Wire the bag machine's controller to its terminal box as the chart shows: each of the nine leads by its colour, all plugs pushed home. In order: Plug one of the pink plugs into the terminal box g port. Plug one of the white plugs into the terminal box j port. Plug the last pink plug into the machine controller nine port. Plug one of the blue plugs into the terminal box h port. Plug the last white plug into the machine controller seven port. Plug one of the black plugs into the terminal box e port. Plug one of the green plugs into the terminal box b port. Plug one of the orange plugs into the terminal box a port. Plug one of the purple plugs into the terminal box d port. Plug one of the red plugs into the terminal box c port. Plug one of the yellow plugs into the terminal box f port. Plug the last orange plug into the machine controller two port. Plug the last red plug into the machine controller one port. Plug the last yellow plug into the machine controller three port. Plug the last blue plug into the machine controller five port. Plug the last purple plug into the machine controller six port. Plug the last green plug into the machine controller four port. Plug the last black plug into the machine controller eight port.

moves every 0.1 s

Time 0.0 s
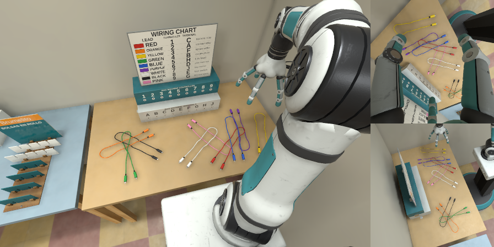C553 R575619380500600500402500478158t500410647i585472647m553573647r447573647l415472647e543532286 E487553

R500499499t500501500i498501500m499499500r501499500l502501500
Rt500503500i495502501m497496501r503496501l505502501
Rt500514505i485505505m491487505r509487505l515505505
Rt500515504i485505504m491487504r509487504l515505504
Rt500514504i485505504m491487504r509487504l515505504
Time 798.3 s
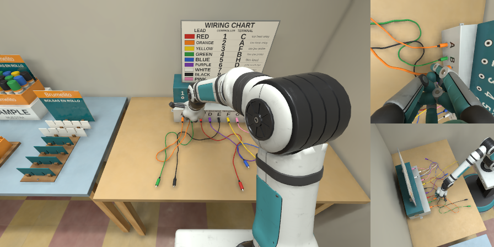C545 R508648406492591540588487547012t500525606i512491651m504505646r505490626l523509580e536541293 E500545

R506488528
R506491529501499500500
R505495530501499500500
R505499529
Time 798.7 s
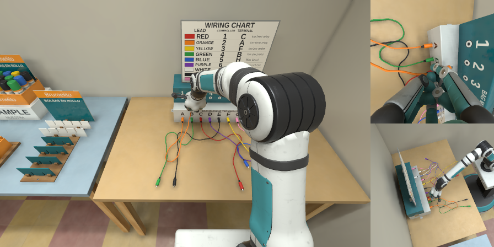C545 R510645419491591541587487548012t500524606i512491651m504505646r505490626l523509580e536545301 E500545

R505500528
R503500523
R501501516
R501500508
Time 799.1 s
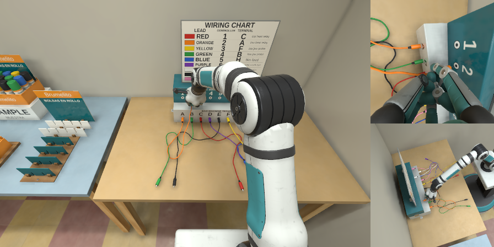C545 R510646428491591541587487548012t500524607i512491651m504505646r505490626l523509580e535550309 E500545

hold
hold
hold
hold
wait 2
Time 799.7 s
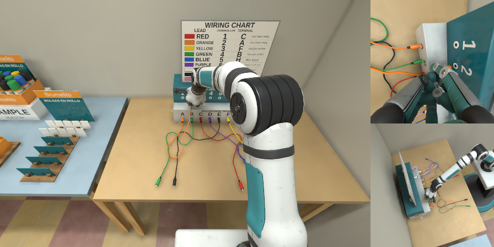C545 R511646428491591541587487548012t500525606i512491651m504505646r505490626l523509580e535551310 E500545

R502498502500498500500
R502498505500496500500
R502499504
hold
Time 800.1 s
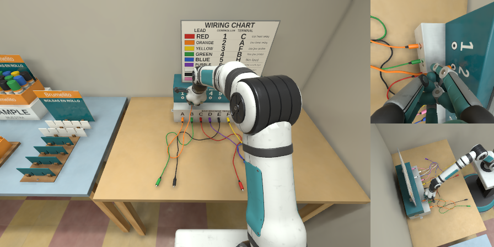C545 R511646430489591541585487551012t500524606i512491651m504505646r505490626l523509580e536552311 E500545

hold
hold
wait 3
R501499500
R501499501
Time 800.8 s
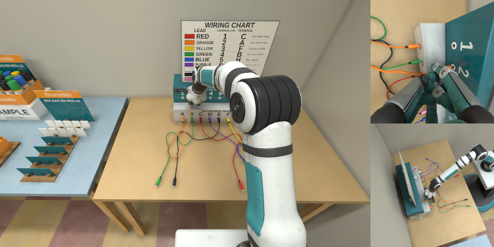C545 R511646430489591541585487551012t500524606i512491651m504505646r505490626l523509580e536552311 E500545

R501499501
R501498501
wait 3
R501499499
hold
hold
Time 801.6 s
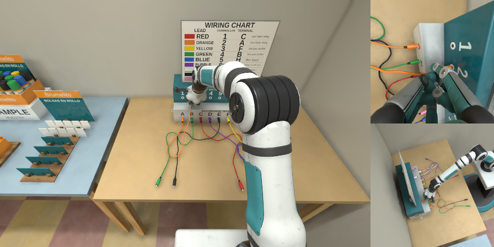C545 R511646431490591541585487551012t500525606i512491651m504505646r505490626l523509580e536552312 E500545

hold
R501499500
hold
R501498500
R501498501
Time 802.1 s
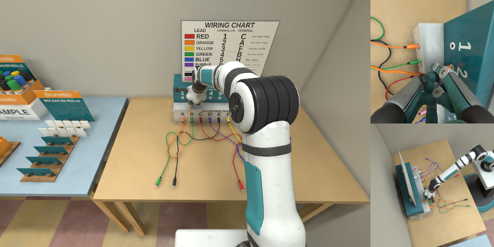C545 R511646431490591541585487551012t500524606i511490651m504505646r505490626l523509580e536552312 E500545

hold
hold
hold
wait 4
R501499498
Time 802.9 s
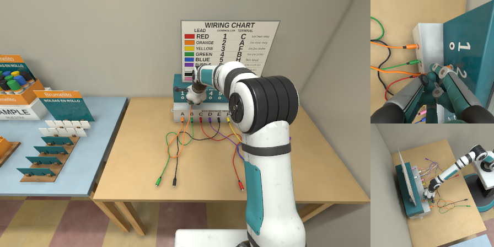C545 R511646432489591541585487551011t500524606i510490650m503504645r505490626l523509580e535553312 E500545

R501499496
hold
hold
hold
R502501499
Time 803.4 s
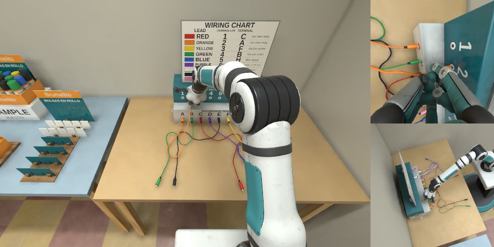C545 R511646431489591541585487551011t500524607i511490650m503504645r505490626l523509579e536552312 E500545

R503502499
hold
hold
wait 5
R502499499
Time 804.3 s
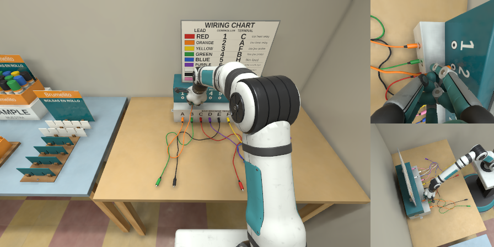C545 R511647431490591541585487551011t500524606i511490650m503504645r505490626l523509580e536552312 E500545

R502499500
hold
hold
R501499499
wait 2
R501499500
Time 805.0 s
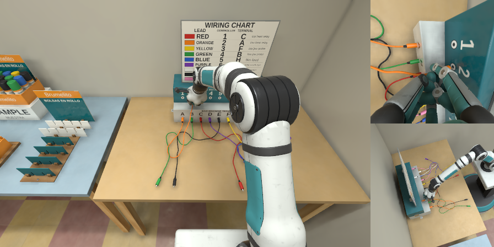C545 R512647431490591541585487551011t500524606i511490650m503504645r505490626l523509580e536552312 E500545

hold
R501499501
hold
hold
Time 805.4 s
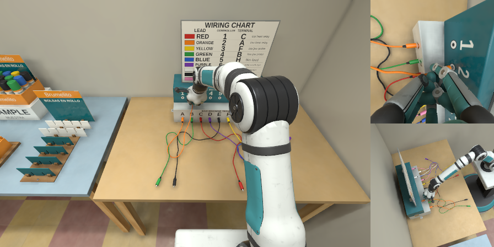C545 R512647432490591541585487551011t500524607i511490650m503504645r505490626l523509580e536553313 E500545

R501498500
hold
hold
hold
hold
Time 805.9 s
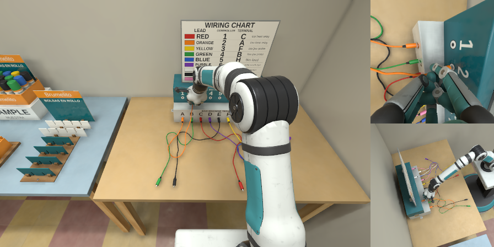C545 R512647432489591541585487551011t500525606i510490650m503504645r505490626l523509580e536553313 E500545

hold
R501499500
R501498501
R501498502
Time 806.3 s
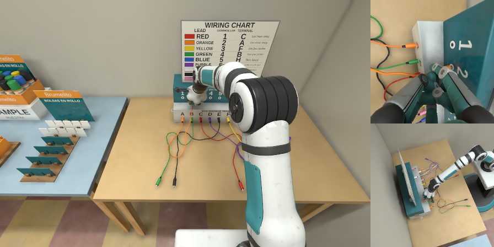C545 R512647432489591541585487551011t500524606i510490650m503504645r505490626l523509580e536553313 E500545

R501499502
R501499501
hold
hold
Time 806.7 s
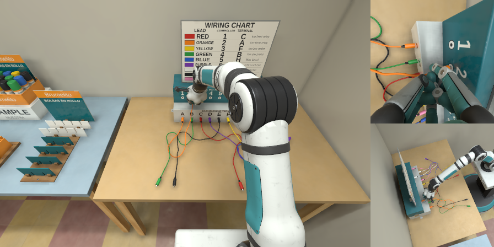C545 R512647433489591541585487551010t500525606i509489650m502503644r505490626l523509580e536553313 E500545

hold
hold
hold
hold
R501499501
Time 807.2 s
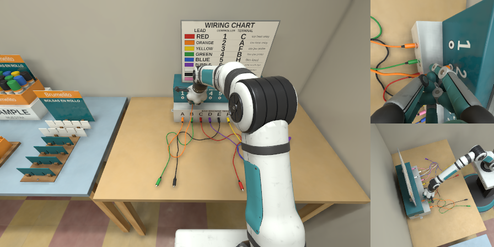C545 R512647433489591541585487551010t500524605i509489650m502503644r505490626l523509580e536553313 E500545

R501499503
R501499503
R501498503
R501498503
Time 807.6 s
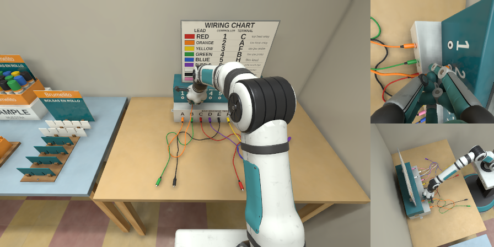C545 R512646434489591541585487551009t500524607i508488650m500501643r505490626l523509579e536554314 E500545

hold
hold
Rt500503492m507508505
Rm510511508
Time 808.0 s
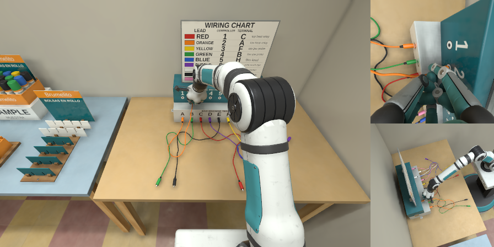C545 R512646434489591541585487551009t500524605i508488649m500501643r505490626l523509580e536554315 E500545

Rt500503493
Rm514508507
Rt500504494i497507498m518506506
Rt500504494i496506498m517505506
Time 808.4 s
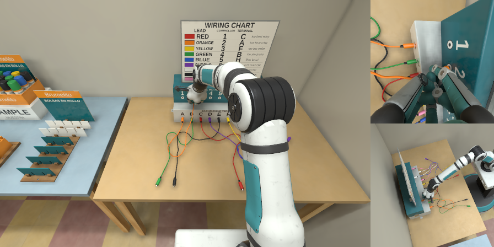C545 R512647434490591541585487551012t500524606i507492649m500507645r505490626l523509579e536554315 E500545

hold
hold
hold
R499498502
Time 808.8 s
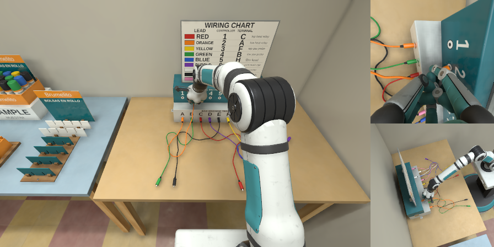C545 R512647434490591541585487551013t500524606i507492649m500508646r504490626l523509580e536554315 E500545

R498498503t500503493m508497501
R498498503t500504494m511497502
R498498503t500504493m512499502
Rm514502504
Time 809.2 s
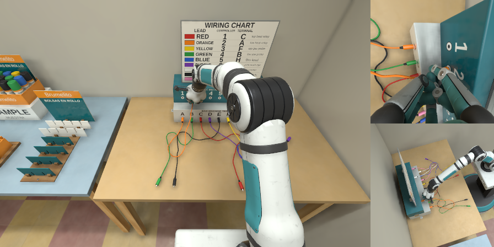C545 R511646434490591541585487551012t500525606i507491649m499506644r504490626l523509580e535554315 E500545

Rt500503492m517505506
Rm517506507
Rt500503493
Rm518506507
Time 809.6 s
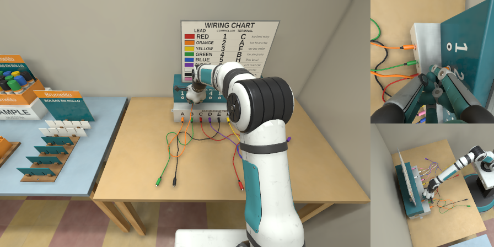C545 R511646434490591541585487551012t500524606i507491649m499507645r504490626l523509580e535554315 E500545

R500498503
R500498504
R500498505
R501498505
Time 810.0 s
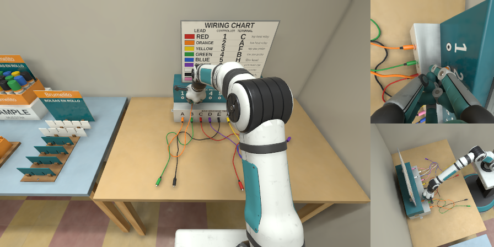C545 R511646435490591540585487551012t500524605i507491649m499506644r504490626l523509580e535555315 E500545

R501498505
hold
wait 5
R500498506
R501498507
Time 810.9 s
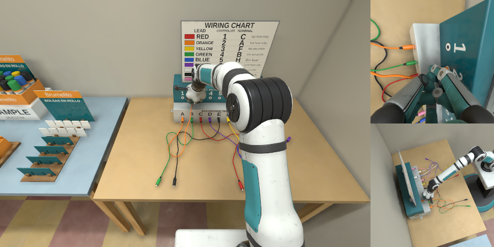C545 R510646435490591540585487551012t500524606i506490649m498505644r504489626l523509580e535555316 E500545

R501498507
R501498508t500504494m513502505
Rm516504507
Rm517506507
